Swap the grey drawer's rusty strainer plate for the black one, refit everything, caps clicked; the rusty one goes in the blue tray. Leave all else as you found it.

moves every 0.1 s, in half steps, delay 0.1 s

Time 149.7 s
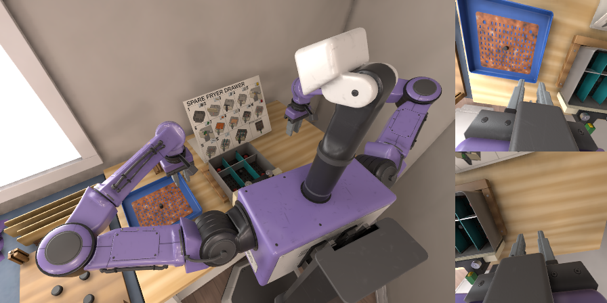C546 R566657432500600500584500554028e644593402 L456657366500600500584500554028e420610291

hold
hold
hold
hold
hold
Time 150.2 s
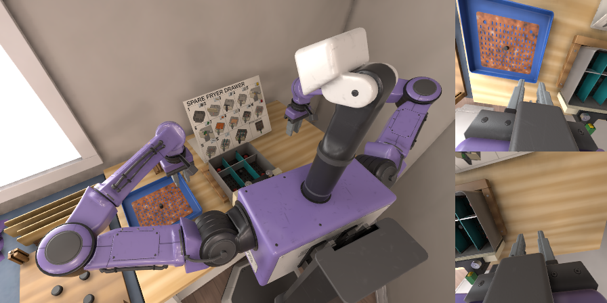C546 R566657432500600500584500554028e644593402 L456657366500600500584500555028e420610291

hold
hold
hold
hold
hold
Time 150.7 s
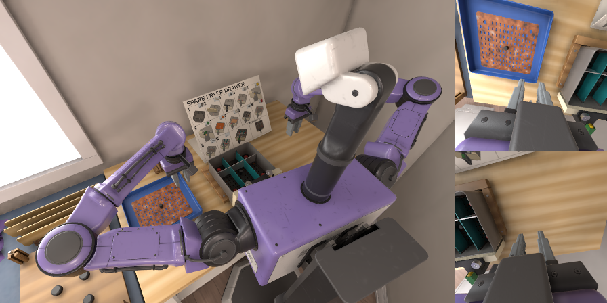C546 R566657432500600500584500554028e644593402 L456657366500600500584500555028e420609291

done
